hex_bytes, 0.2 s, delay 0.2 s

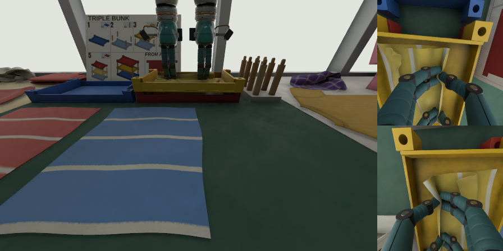R 48 84 473, 0 100 5, 1 5 -100, 0, tips 0 -8 143, 12 8 145, -12 8 145. L -61 85 473, 0 100 5, 0 -5 100, 0, tips 0 5 142, 12 -7 145, -12 -8 144. Base. Head 0 32. Camera 144, 0 53 85, 100 0 0

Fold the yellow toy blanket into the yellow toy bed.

800800800800800800EC88008167ED8007E27F68007E37F6800800800800800800FFF80081D81B8007F18038007ED80A800800800800800
